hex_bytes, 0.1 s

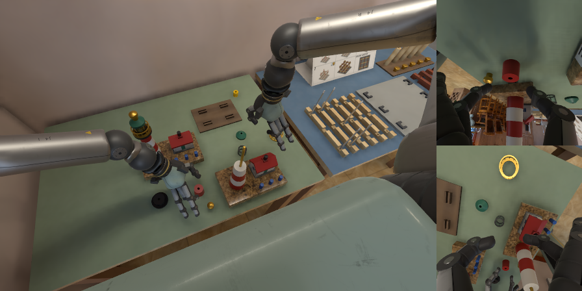R 153 558 427, 0 100 0, 70 0 -71, 43, tips 0 -31 129, 23 102 129, 0 29 130, -23 103 129. L -78 668 259, 56 83 -4, 3 3 100, 60, tips 0 40 145, 23 -102 129, 0 -38 146, -23 -103 129. Base. Head -21 57. Camera 1532, 0 84 54, 100 0 0

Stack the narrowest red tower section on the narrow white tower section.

800800800800800800A8B8008008008008008008008008008008008008138028208008008008788007EC80080080080080081A801800800800800800800800800
